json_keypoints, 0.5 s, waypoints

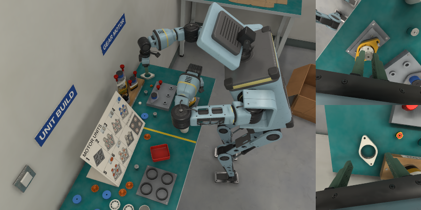R 661 -238 83, -2 0 -100, -14 99 0, 75. L 345 -1 118, 1 0 -100, 95 33 1, 17. Base. Camera 364 1060 1395, 11 -60 -79, -99 -13 -4
{"right": {"points": [662.5, -238.3, 202.5, 667.4, -285.4, 82.5, 653.8, -191.4, 82.6]}, "left": {"points": [344.2, -1.1, 238.1, 362.3, 5.1, 118.2, 327.3, -7.0, 118.0]}, "base": [0.0, 0.0, 0.000]}

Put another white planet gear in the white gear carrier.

{"right": {"points": [661.3, -236.7, 202.2, 666.9, -284.4, 82.4, 653.1, -190.4, 82.0]}, "left": {"points": [342.6, -1.9, 227.8, 358.2, 3.2, 107.8, 327.0, -7.5, 107.8]}, "base": [0.0, -0.4, 0.000]}
